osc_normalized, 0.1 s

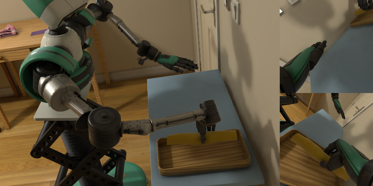R 539 -217 848, 0 3 -100, -4 100 3, 29, tips 18 21 125, 21 66 126, 4 64 126, -13 62 122, -28 59 110. L 474 214 842, 34 -15 -93, -87 33 -37, 30, tips 56 -104 74, 27 -143 97, 5 -153 102, -17 -145 98, -40 -123 85. Base. Camera 474 -1119 1673, -12 82 -55, 99 4 -16

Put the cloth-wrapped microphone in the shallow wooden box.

[0.000, 0.000, 0.000, 0.000, 0.000, 0.000, 0.71, 0.000, 0.000, 0.000, 0.000, 0.000, 0.000, 0.000, 0.000, 0.000, 0.000, 0.000, 0.000, 0.000, 0.000, 0.000, 0.000, 0.000, 0.000, 0.000, 0.000, 0.000, 0.38, 0.000, 0.000, 0.000, 0.000, 0.000, 0.000, 0.000, 0.000, 0.000, 0.000, 0.000, 0.000, 0.000, 0.000, 0.000, 0.000, 0.000, 0.000]
